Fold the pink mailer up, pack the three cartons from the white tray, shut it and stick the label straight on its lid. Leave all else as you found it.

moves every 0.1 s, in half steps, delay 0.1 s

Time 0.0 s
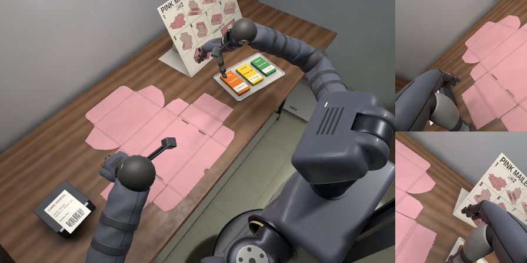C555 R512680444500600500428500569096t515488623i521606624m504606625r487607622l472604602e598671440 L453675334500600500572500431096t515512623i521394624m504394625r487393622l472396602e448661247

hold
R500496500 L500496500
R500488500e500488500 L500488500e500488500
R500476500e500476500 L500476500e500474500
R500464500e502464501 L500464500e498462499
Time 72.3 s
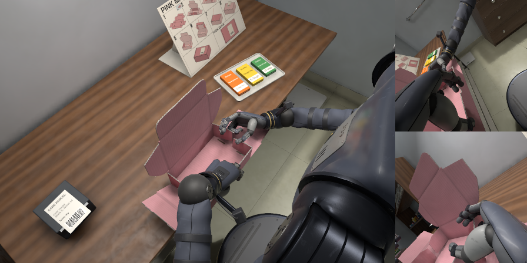C555 R526698381438507422422482560043t517519624i524576625m506578625r490540566l479539560e636666372 L517688331504600506439507421061t515491624i524412625m506417625r490459566l479461559e497657234

Rt489492499 L403478444494500504500i500506500
Rt489492499 L403478444496500503500t501496500i500502500m500503500
Rm500499500 L404480445496500503500t501485499i499509500m500508499r500500498l500500498e474438452
Rt489491499m500499500 L405484443495500502500t500495500i500503500m500503500r500501500l500501500e481442457
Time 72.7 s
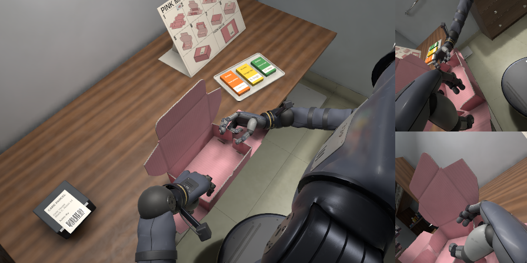C555 R526698381438507422422482560043t516519624i524576625m506578625r490540566l479539560e636666372 L496682319501600502439503421050t515485624i524420625m506420625r490459566l479461559e487643224

Rm500498500 L405490439t499503500i500499500m500499500l500500501e486442460
Rt489491499 L406498437r500500501
Rt489491499 L409510436i500498500
Rm499499500 L416524439503500499500
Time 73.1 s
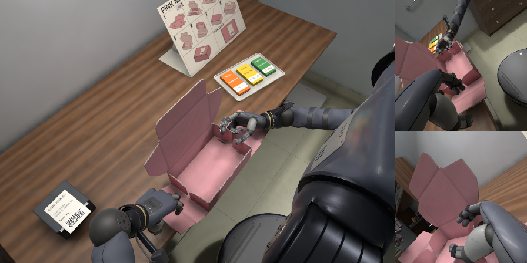C555 R526698381438507422422482560043t516518624i524576625m507576625r490540566l479539560e636666372 L476681305501600501439501421049t515485624i524421625m506421625r490460566l478461560e484631215

Rt489491499 L440558458510500494500
L468586480514500489500
L489566495
Rt489490499 L497524501503500499500
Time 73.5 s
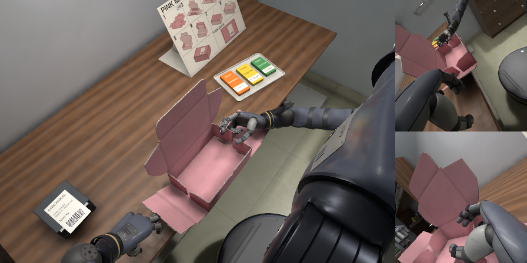C555 R526698381438507422422482560043t515518624i524576625m506576625r490540566l479539560e636666372 L466694298507599508439511421050t515486624i524421625m506421625r490460566l478461560e487631213

hold
Rt488490499 L502500501
hold
Rt494496500 L504498506
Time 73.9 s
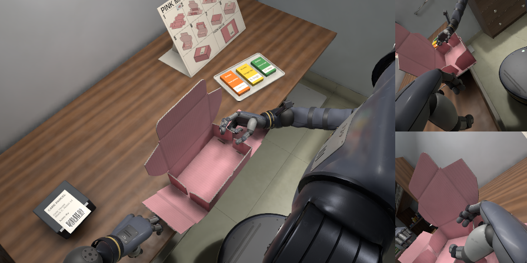C555 R526698381438507422422482560044t515517624i524576625m506576625r490540566l479539560e636666372 L465695298506599508439511421050t515486624i524421625m506421625r490460566l478461560e487633214

R504512495t499508499i500496499m500496499r500500499l500500499 L523490531
Rt501517497i499492499m500492498r500500497l500500497 L546482560
Rt500520496i499490499m499490498 L560476573
Rt499511498i500494500m499494499r500500497l501500497 L565480578m500494501
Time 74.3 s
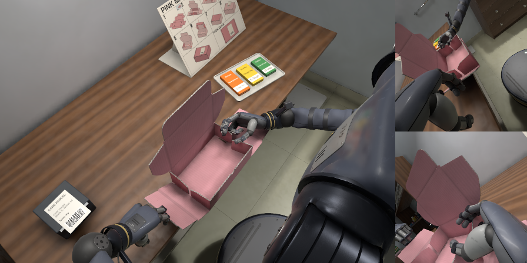C555 R526699381438507422422482560027t518529623i523571624m507571624r490540564l479539558e636666372 L472692306506599509439511421048t515486624i524421625m506425624r490460566l478461560e487635215

Rt499499500i500499500m500499500r500500497l501501497 L561480576m500494501
Rt499492502i500503501m500503501r500500497 L561482576m500493502
R501502498498500499500t499490502i500504500r500500497l500500498 L555486569m500493502
R502502496497500496500t499492502i500504501m500503501l500500498 L545494558
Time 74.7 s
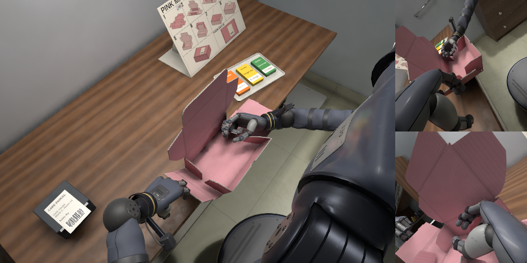C555 R526699381438507422422482560023t516531623i523568625m506569624r490540561l479540555e636666371 L484688322506599508439511421050t515486624i524421625m506421625r490460566l478461560e486642224

Rt499491501i501504500m500503501r500500503l500499503 L526498533
Rt500492501i501504501m500504501r500500504 L510500511
hold
Rr500500502l500500502 Lm500500499
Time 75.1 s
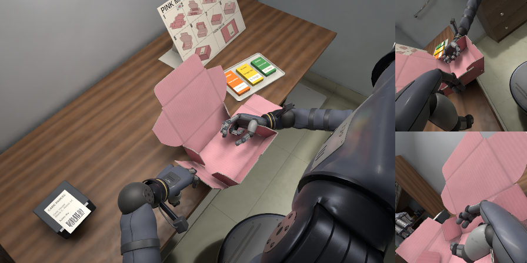C555 R527699380438508422422484560038t515521624i524573625m506573625r490540563l479539557e637666371 L489687328506599508439510421052t515486624i524421625m506418626r490460566l478461560e486647230

Rt500499500r500500502l500500502
L500500500m500502499
Rr500501502 Lm500502500
Rl500500501 Lm500502500
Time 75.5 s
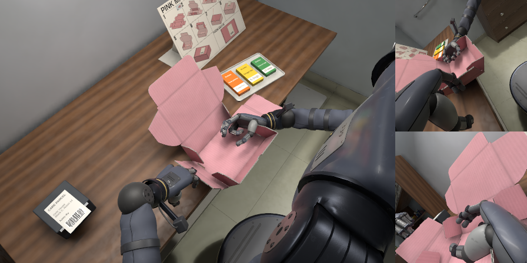C555 R527699380438508422422484560040t515519624i524574626m506574625r490540565l479539559e637666371 L489687328506599508439510421051t515486624i524421625m506419625r490460566l478461560e486647230

R502500501r499501501
R502500501498498499500 L499502502
hold
hold
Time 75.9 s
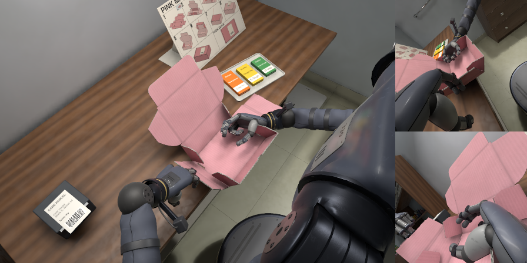C555 R527699380439507421421484560040t515519624i524574626m506574625r490541566l478539560e637665372 L489687328506599508439510421050t515486624i524421625m506421625r490460566l478461560e486647230

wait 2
R501502503r500499500
L500500500
hold
Rr501500500
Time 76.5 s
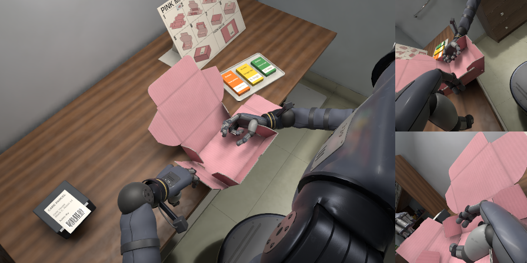C555 R527699381439507421421484560040t515519624i524574626m506574625r490540567l478539560e637665372 L489687328506599508439510421050t515486624i524421625m506421625r490460566l478461560e486647230

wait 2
Rr500500499 L485498486508502493500t500495500i500505500m500505500
L469496476519502485500
L471496486526502479500t500499500i500501500m500501500
L485496504528500478500t501490499i500504499m500504499r500500499l501500499
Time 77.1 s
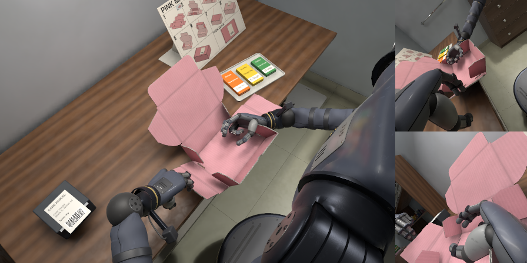C555 R527699381439507421421484560040t515519624i524574626m506574625r490540566l479539560e637665372 L485687325514598517440522423042t515482624i524425625m506425625r490460566l478461560e486645227

L491496518528500478500t500498500i500501500m500501500r501500500l501500500
L494498522528500478500t501492499i500505499m500505499r500500499l500500499
L496498522528500478500t500503501i500499501m500499501r500500501l500500501
Rr499501501 L497500521527500477500
